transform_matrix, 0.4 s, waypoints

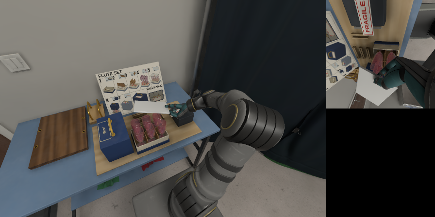R 436 -95 1038, 69 72 4, -20 24 -95, 0, tips 13 33 104, 14 46 105, 5 38 53. Base. Camera 13 124 1512, 64 -30 -71, -42 -91 0
matrix: 0.695 -0.197 0.692 0.436 -0.650 0.238 0.721 -0.095 -0.307 -0.951 0.038 1.038; gripper: 0.000; thumb: 0.013 0.033 0.104; index: 0.014 0.046 0.105; middle: 0.005 0.038 0.053
base: 0.000 0.000 0.000

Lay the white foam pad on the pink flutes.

matrix: 0.889 -0.016 0.458 0.427 -0.458 0.017 0.889 -0.069 -0.022 -1.000 0.007 1.013; thumb: 0.017 0.051 0.096; index: 0.017 0.029 0.097; middle: 0.005 0.038 0.052
